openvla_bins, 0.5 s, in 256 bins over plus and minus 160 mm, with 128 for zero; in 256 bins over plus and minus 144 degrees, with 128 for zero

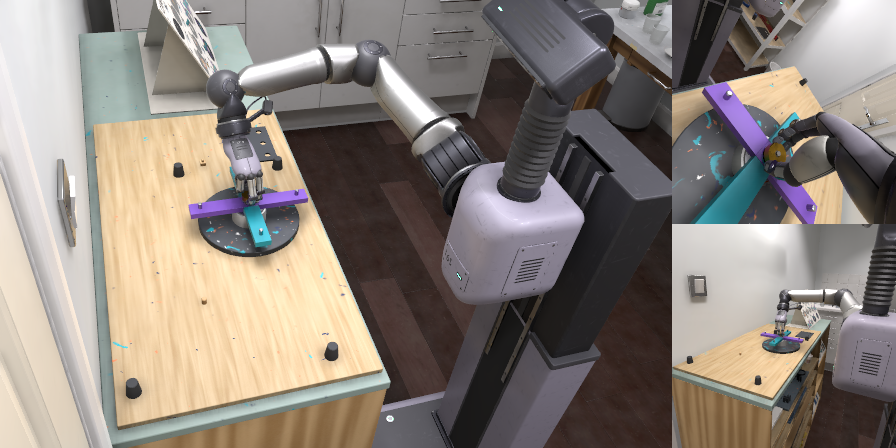R -166 -59 1250, -10 73 68, 43 65 -63, 21, tips 12 23 104, 21 55 105, 5 57 105, -8 34 49. Base. Camera 898, 9 -73 -67

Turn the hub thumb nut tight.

128 128 128 123 167 164 17 129 133 124 127 124 127 128 124 126 128 129 127 128 128 128
